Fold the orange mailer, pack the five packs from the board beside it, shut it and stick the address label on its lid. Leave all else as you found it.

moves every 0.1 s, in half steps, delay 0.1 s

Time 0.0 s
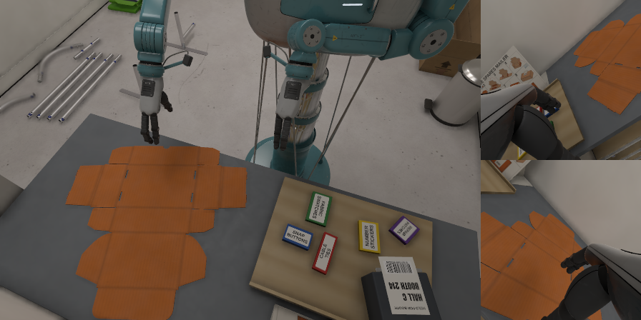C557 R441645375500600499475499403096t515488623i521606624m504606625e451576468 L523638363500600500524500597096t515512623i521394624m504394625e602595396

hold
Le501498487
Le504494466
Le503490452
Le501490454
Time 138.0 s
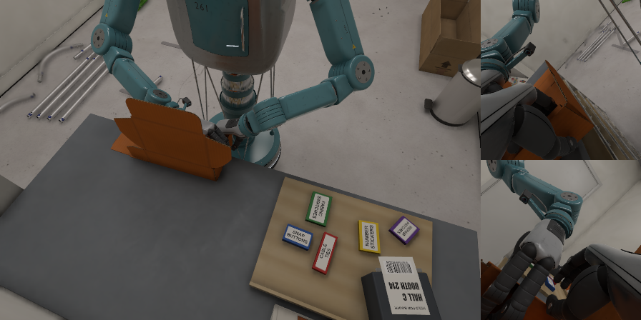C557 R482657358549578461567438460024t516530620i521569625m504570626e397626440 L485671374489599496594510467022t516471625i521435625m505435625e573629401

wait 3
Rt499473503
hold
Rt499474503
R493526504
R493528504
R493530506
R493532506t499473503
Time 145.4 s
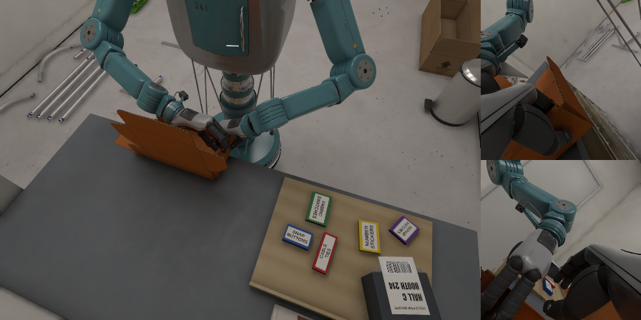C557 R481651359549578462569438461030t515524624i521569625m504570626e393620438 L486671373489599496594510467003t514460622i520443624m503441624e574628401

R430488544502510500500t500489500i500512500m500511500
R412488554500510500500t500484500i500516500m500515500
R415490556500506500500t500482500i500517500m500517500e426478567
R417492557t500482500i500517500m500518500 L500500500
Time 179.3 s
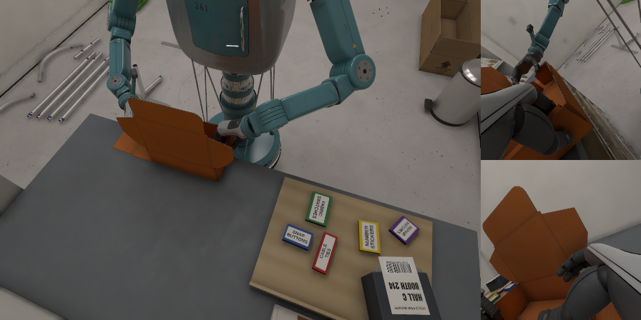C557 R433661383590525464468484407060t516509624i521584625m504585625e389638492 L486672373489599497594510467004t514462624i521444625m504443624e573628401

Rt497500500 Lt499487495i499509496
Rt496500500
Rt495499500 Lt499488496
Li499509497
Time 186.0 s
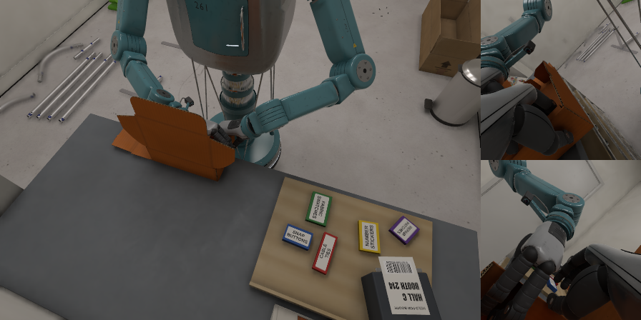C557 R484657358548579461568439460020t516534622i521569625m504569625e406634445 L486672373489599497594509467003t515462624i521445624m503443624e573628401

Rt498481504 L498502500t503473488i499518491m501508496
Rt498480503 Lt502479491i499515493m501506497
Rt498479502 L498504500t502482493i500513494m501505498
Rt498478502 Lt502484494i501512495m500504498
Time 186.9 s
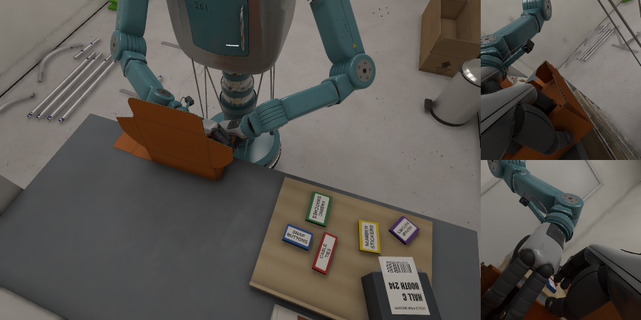C557 R484656358548578461568438460025t515529624i521569625m504569625e406634445 L486672373489599496594509468004t515463624i522444624m504442625e573628401

R496514501t498475501 Lt503473488i498519491m501509496
R494506501t498474501 Lt505464481i498525487m501512494
R491500504t499475501 Li497525486m501513493
R487498505t499476500 Li497526486m501514493
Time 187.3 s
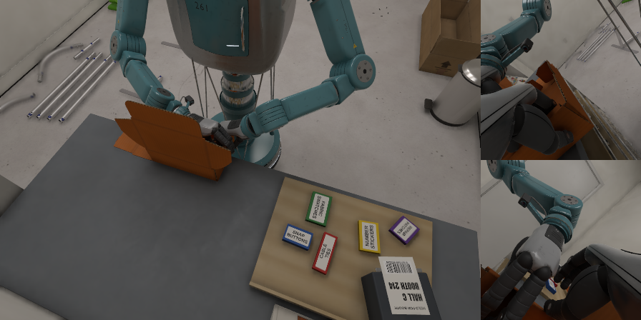C557 R484655358548579461568438460032t514522625i521569625m504569625e405633445 L486672373489599497594510467003t514461624i521444625m503442625e573628401

R489508505
R494520501t500483500 Li497524487
R496530501t500486500
R496534501t500487501
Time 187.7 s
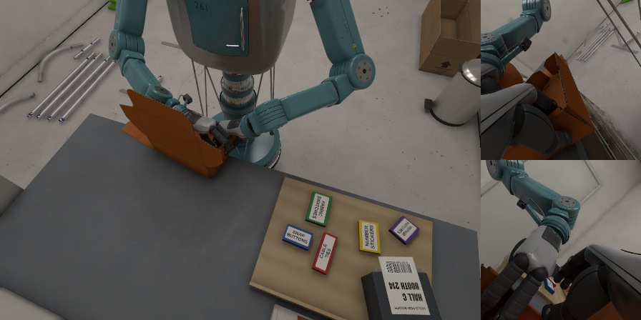C557 R483654358549578461568438460035t514519625i521569625m504569625e405633445 L486672374489599496594510467003t513461624i522445624m504441625e573628401

R498534500t500486501 Lt508464481m501516492
hold
hold
hold
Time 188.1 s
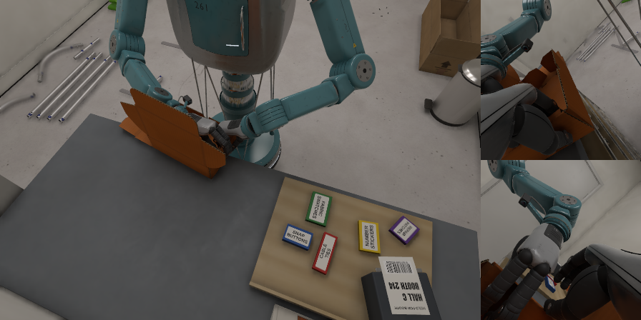C557 R483655358548579461568438460028t515526624i521569625m504569625e405633445 L486672373489599496594510467003t513462624i522446624m505442625e573628401

Lt508466482i497521489m500514493
Rt499480501 Lt507473487i498517492m500512494
Rt499479501 Lt507478491i498513494m500510496
Lt506481493i497511495m500509496
Lt506483494i497509496m499508496
Rt499478501 Lt506484495i498508497
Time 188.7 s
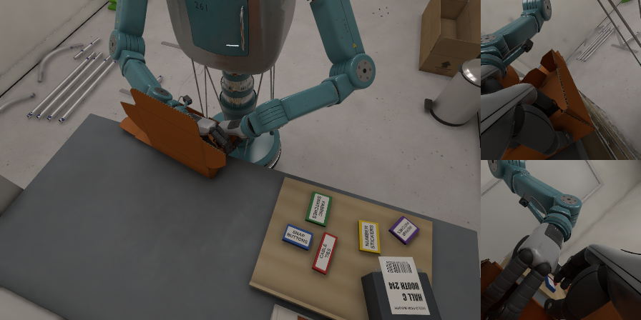C557 R483656358548579461568439460028t515526624i521569625m504569625e405633445 L486672373489599496594510467004t514463624i522445624m504442625e573628401

Rt499477501 Lt506485495m500507497
Lt506486495i499507497m501506497
R499522502t499489502i500498500m500497500e499502504 Lt507482494i499509496m501507497
R499510502t500499501i500496500m500494500 Lt508470487i499517492m501512495
R499494502t500502501i500496500 Lt509462480i499523488m501515493
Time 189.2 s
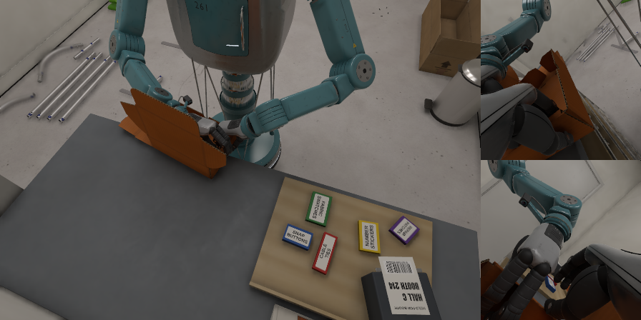C557 R483656358548579461568439460027t515527624i521569625m504568626e405633445 L486672373489599496594509467005t514463624i521445624m504441625e573628401

R500476500t500503500i500495500m500494500 Lt509462479m501515492
R500466500498502499500t500505500i500495500m500494500 Li498524487m501516491
R497482503497508497500t500506500i500495500m500494500 Lt509464480m500516492
R492500508494512493500t500505500i500495500m500494500
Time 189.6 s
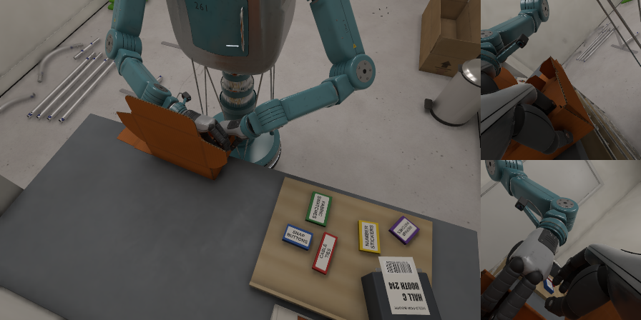C557 R482652358548579461568439459017t515530625i521563625m504561626e403632445 L486672373489599497594510467003t515461624i521444625m505442625e573628401

R490508511494516491500t500505500i500495500m500494500
R490508509492516492500t500506500i500495500m500494500 Lm502514493
R490510509492516492500t500505500i500495500 Lm503512494
R492510508494516491500t500506500i500495500
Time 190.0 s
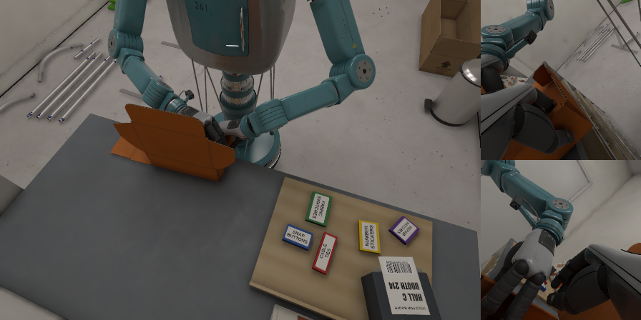C557 R480652360547574453560433456004t515536625i521557625m504553626e402636451 L486672373489599497594510467002t516462624i522444625m502444624e573628401

R495506505t500503500i500497500
Rt501512496i500493497m501496498
Rt503525488i499484492m501491495
Rt504529486i498481491m501490495
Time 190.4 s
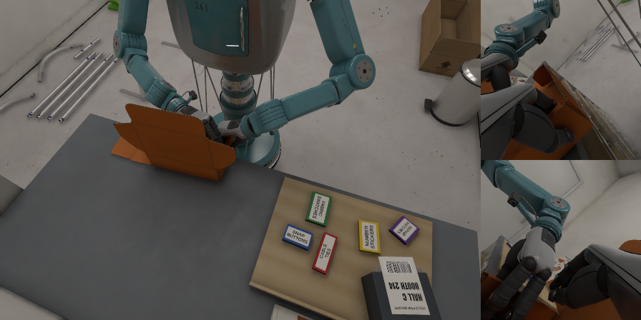C557 R479653361547571447554430453000t515542625i521552625m504550625e403639456 L486672373489599497594510467003t517462624i522444625m504444625e573628401

R502502500500498500500t502519492i497488495m500494497
R505502497500486500500t501508496i496495498m500498499e484482475 Lt505464480i497526486m501513493
R507504494500474500500t500499499i498499499m499501500
R506502492500468500500t500497500i499500500
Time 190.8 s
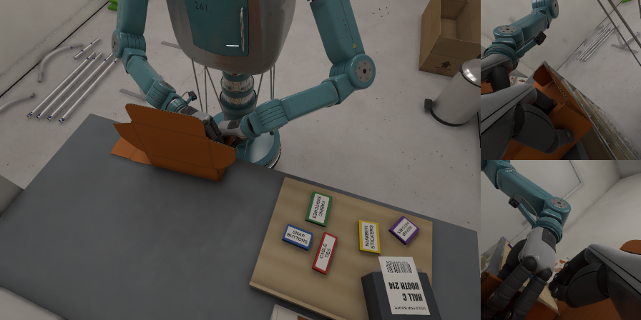C557 R480653361549571449556430456000t514547623i522552625m504548624e402637454 L486672373489599496594509467003t517462624i522444625m504444625e573628401

R508500492500468498500m499501501
R507496496500478498500i500499500e517492477
R504500499500490498500e505494488
R500508500m500501500
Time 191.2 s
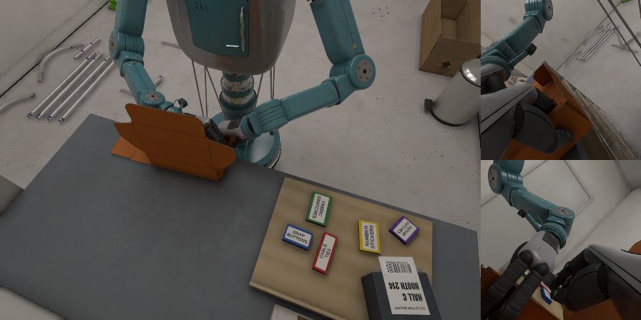C557 R482654360558571460564430468000t514544623i522553626m503549625e404634447 L486672373489599496594510467003t517462624i522444625m504444625e573628401

R500518500500500500500
R500522500
R500524500
R502524500
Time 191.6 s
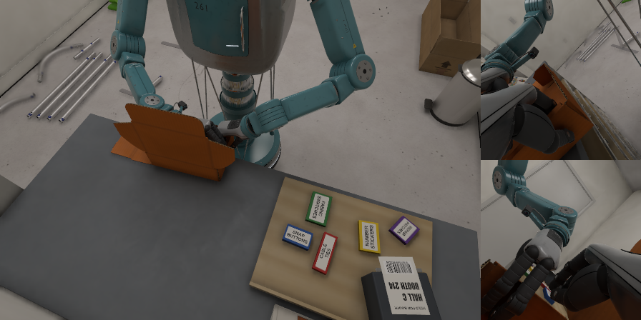C557 R482657360559571461564430469000t514543623i522552625m503550625e406635448 L486672373489599497594509467003t517462624i522444625m505444625e573628401

R502522500
R500518500t502511495i499491496m501495498
Rt504523487i498481490m501490494
Rt505530480i498475485m501486492
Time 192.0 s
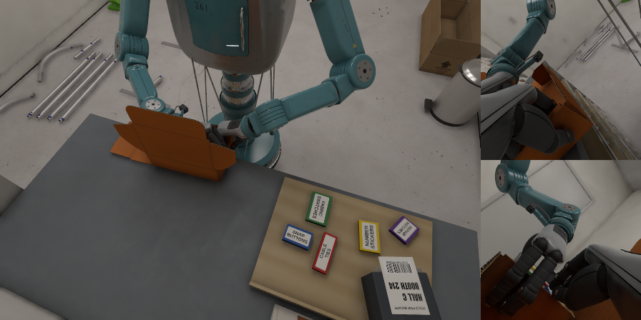C557 R482659360559570461563429469000t514548621i522553626m503551625e407636448 L486672373489599496594509468003t517462624i522444625m504444625e573628401

Rt506529482i498476486m502485492
R500504500t506526484i501478488m502486493
R500484502503500503500t504517491i500486493m499492496
R500460502504500507500t502495500i501503499m499506499
